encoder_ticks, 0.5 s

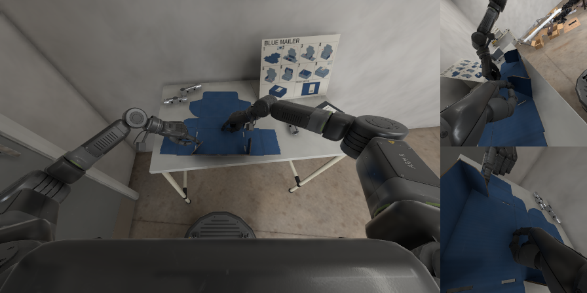R joints 72 31 -91 77 88 -41 -21, 538 -74 12, -1 -2 -100, 46 89 -2, 0, tips 33 78 95, 29 110 121, 6 40 64, -10 38 59, -22 37 54. L joints 42 48 -49 96 95 -59 -58, 448 155 43, 8 -17 -98, -12 98 -18, 0, tips 33 -78 95, 29 -110 121, 5 -40 64, -10 -38 58, -22 -38 54. Torso joints 291. Base. Head 0 55. Camera 83 1 588, 54 0 -84, 0 -100 0
2873,2400,1012,2924,3054,1578,1805,0,33,78,95,29,110,121,6,40,64,-10,38,59,-22,37,54,2521,2590,1485,3138,3127,1375,1389,0,33,-78,95,29,-110,121,5,-40,64,-10,-38,58,-22,-38,54,291,0,0,2048,2047,2673

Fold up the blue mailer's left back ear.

2874,2393,1004,2916,3047,1569,1810,0,33,79,94,28,104,124,6,40,65,-10,38,59,-22,37,55,2579,2667,1500,3175,3113,1321,1549,0,32,-78,95,29,-110,121,5,-40,64,-10,-38,58,-22,-38,54,291,0,0,2048,2047,2673
